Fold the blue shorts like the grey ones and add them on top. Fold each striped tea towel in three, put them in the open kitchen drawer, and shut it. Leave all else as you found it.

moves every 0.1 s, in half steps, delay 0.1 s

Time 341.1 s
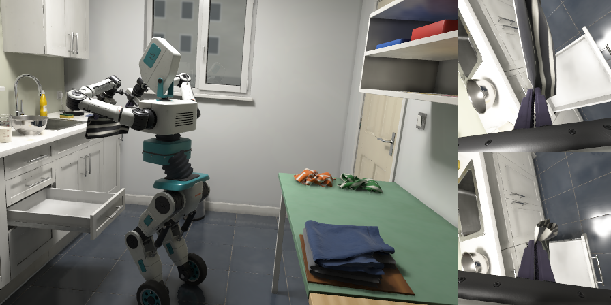C512 R331573836448582524574557466004e419512873 L306574782448582524574558466004e319541698

B500500576
B500500572
B500500568
B500500562
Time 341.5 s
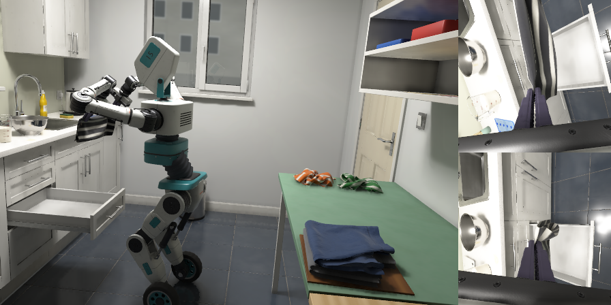C512 R316573812444582512580557483004e394512868 L304574754444582512580558483004e335541674

B500500555
B500500548
R501500502 L501498502 B500500540
B500500531
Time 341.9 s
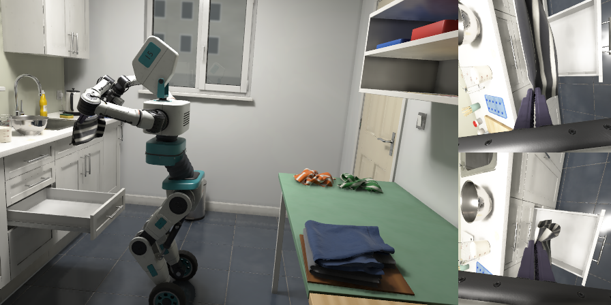C512 R309573795443582503582558495004e378512861 L306573735443582504582558495004e348541661

B500500522
R501500502 B500500512
R501500504 L499500502
hold
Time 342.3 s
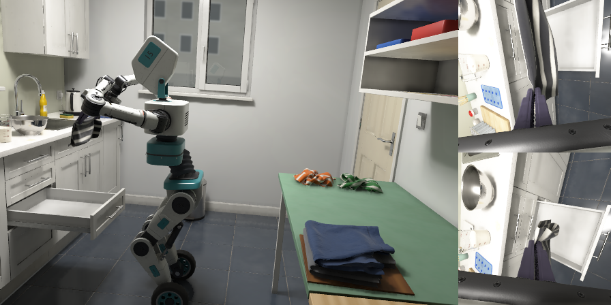C512 R308573790442582501582558499004e374512859 L307573730442582501582558499004e353541658

L500500500
hold
hold
hold
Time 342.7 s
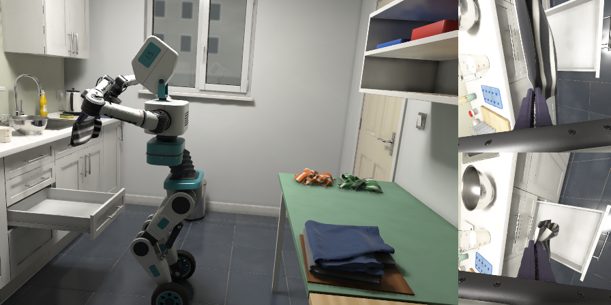C512 R308573790442582501582558499004e374512860 L307573730442582501582558499004e352541658

L500500500
R500500500
hold
hold
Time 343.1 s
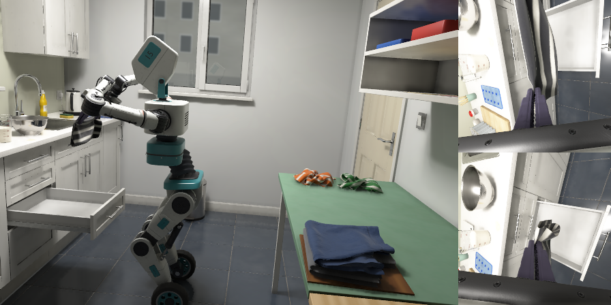C512 R308573790442582501582558499004e374512860 L307573730442582501582558499004e352541658

hold
hold
hold
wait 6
R500504500 L500504500
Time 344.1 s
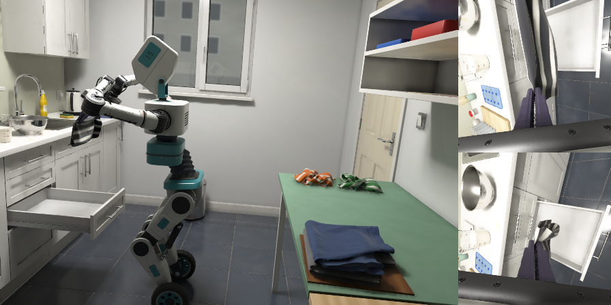C512 R308573790442582501582558499004e374512860 L307573730442582501582558499004e352541658

R500512500e500514500 L500512500e500512500
R500522500e501524502 L500522500e500524500
R500530500e502532501 L500530500e500532500
R500538500e502538501 L500538500e500538500
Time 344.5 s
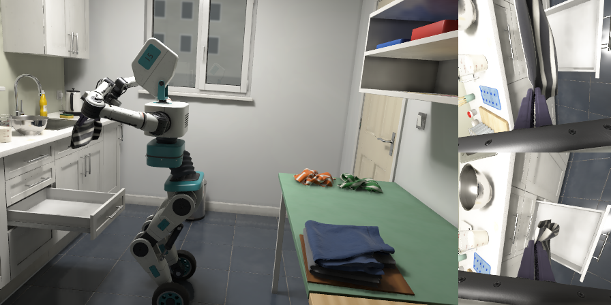C512 R308578790442582501582558498004e374517860 L307578730442582501582558499004e352545658

R500546500e500544500 L500546500e499544498
R500552500e498546501 L499552498e499548498
R500552500e498546501 L499552498e499548498
R501546502e501544502 L500546500e499546498
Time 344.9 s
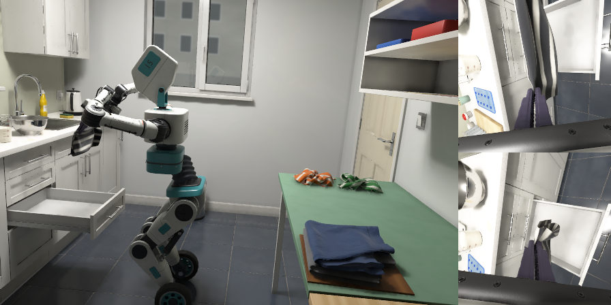C512 R308589790442582501582558499004e373527860 L307589730442582501582558499004e352556658

R501542502e501542502 L500542500e500542500
R500540500e500542500 L500540500e500540500
R500542500e500542500 L500542500e500542500
R500542500e500542500 L500542500e500542500
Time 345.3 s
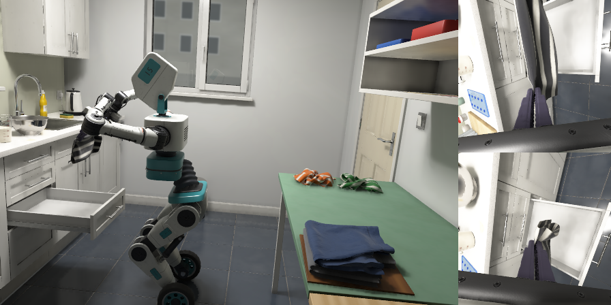C512 R308598790442582501582558499004e373536860 L307598730442582501582558499004e352565658

R500544500e501542502 L500544500e500544500
R500542500e501542502 L502542499e500542500
R501542502e501542502 L502542499e500542500
R501540502e501542502 L499538498e500540500
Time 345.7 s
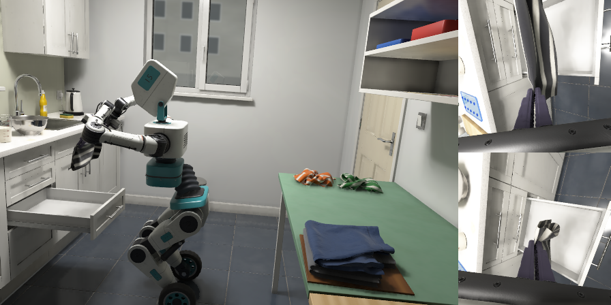C512 R308608790442582501582558499004e373545860 L307608731442582501582558499004e352574658

R500542500e500542500 L499540498e500542500
R500542500e500542500 L500542500e500542500
R500540500e502540499 L500542500e500540500
R500538500e502540499 L500540500e500540500
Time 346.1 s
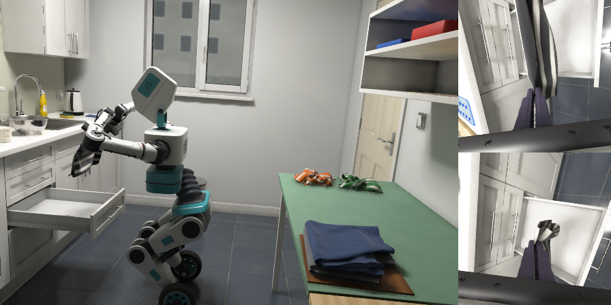C512 R308617790442582501582558499004e373555860 L307617730442582501582558499004e352584658

R500542500e500542500 L500542500e500542500
R500542500e501544502 L500542500e500542500
R500542500e501544502 L500542500e500544500
R500544500e501544502 L500544500e500544500
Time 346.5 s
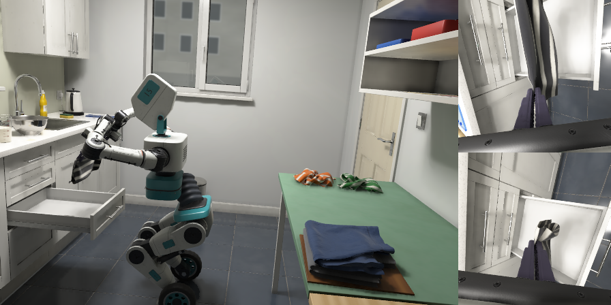C512 R308626790442582501582558499004e373564860 L307626730442582501582558499004e352593658

R500544500e501542502 L499544498e500544500
R501542502e501542502 L499542498e499542498
R501540502e501540502 L500540500e500540500
R500536500e502538499 L500536500e500538500
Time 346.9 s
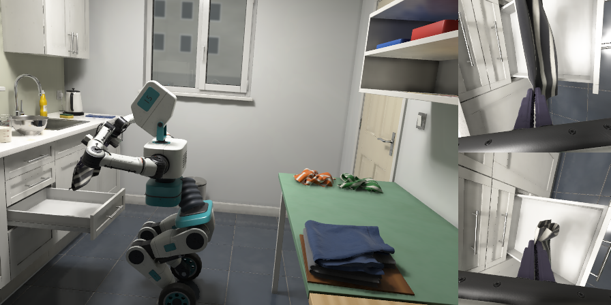C512 R308635790442582501582558499004e373573860 L307635730442582501582558499004e352602658

R500526500e504536499 L500526500e501534502
R500516500e504526499 L500516500e501522502
R500508500 L500508500
hold
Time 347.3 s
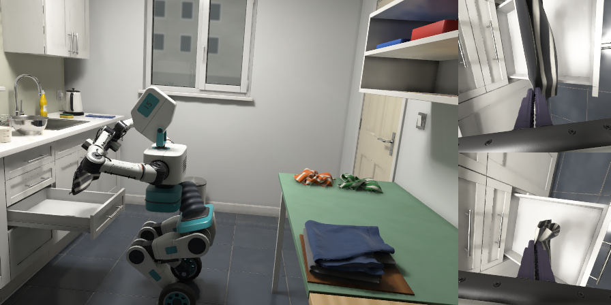C512 R308639790442582501582558498004e374579860 L307639731442582501582558499004e352607659

hold
hold
hold
R489508505 L488508501
R476516509 L473514506
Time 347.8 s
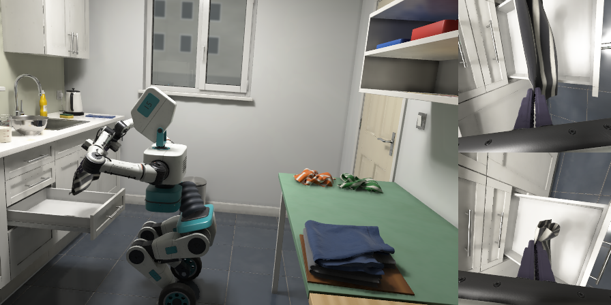C512 R308639790442582501582558499004e373579860 L307640731442582501582558499004e352607659

R460524514501502502500 L460522512501502502500
R453526516 L453526516
R451528516501502502500 L446530516501502504500
R451530516501502504500 L444530514
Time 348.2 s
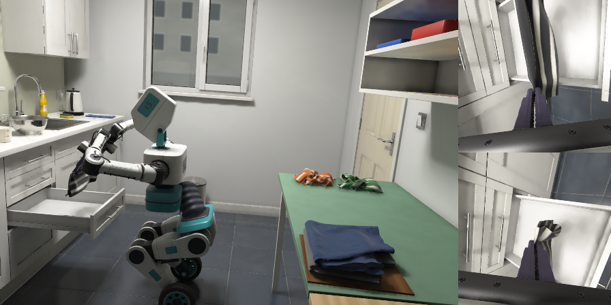C512 R299644793442581501581558498004e369583860 L298644733442581502581558498004e350611661

R451530516 L446530516499502504500
R451528516 L446528516
R449528517501502502500e484514496 L444530516
R449530517499502504500e484514494 L444528514501502504500
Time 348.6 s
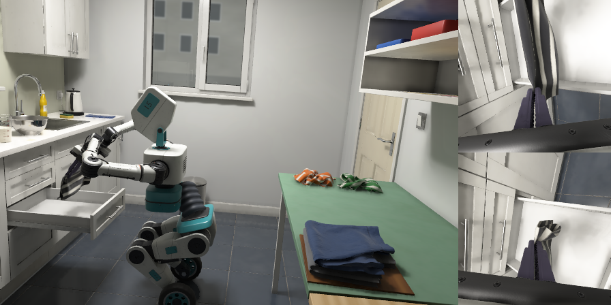C512 R288651796441581502581559497004e365587859 L286651737441580502580559497004e346615666

R451528516499502504500 L446530516
R451528516501502504500 L446528516501502504500
R449528517 L444528514
R448530515501502502500 L443528512501502504500
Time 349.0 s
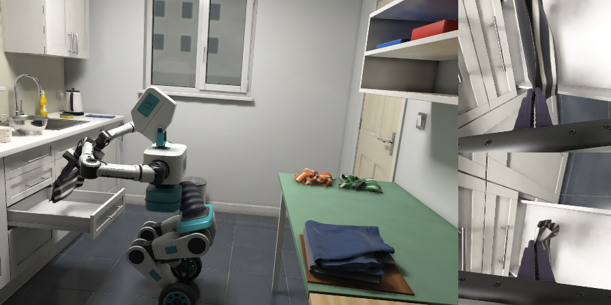C512 R277657800439579503579561496004e361591857 L274657740439579503579561496004e344619671

R448528513501502504500 L445530512
R447528511 L445530510499500504500
R447528511499500504500 L443528510500500506500
R446528509500500506500 L442528508e493510527
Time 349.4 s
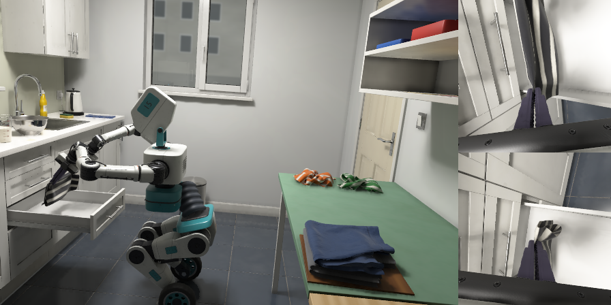C512 R265664802438578504578562495004e356597854 L262664743438578504578562495004e342623677

R446528509e479520479 L444528508502500506500
R446528509501502504500 L444526508502500506500
R446526509502502506500 L442526508500502506500
R446530509502500506500 L442530508
